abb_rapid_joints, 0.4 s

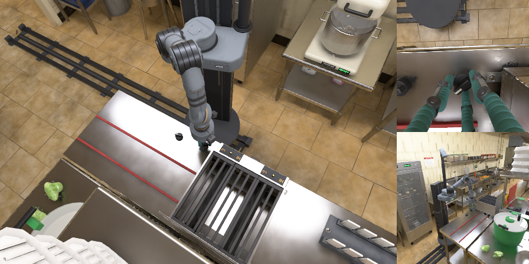R joints 32 -67 49 121 -4 12 11, 453 97 919, 0 -1 -100, -39 92 0, 36. Torso joints 901. Base. Camera 922 284 2072, -41 -18 -89, -25 97 -8
MoveAbsJ [31.8,-66.9,49.5,120.6,-4.2,11.6,10.7], vmax, fine, tool0;
g_MoveTo 36.1;
Set_torso [900.5];
Set_base [0.0,0.0,0.0];

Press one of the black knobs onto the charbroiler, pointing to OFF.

MoveAbsJ [27.1,-66.6,33.9,123.2,-7.0,26.6,0.3], vmax, fine, tool0;
g_MoveTo 25.4;
Set_base [0.0,-0.2,0.0];
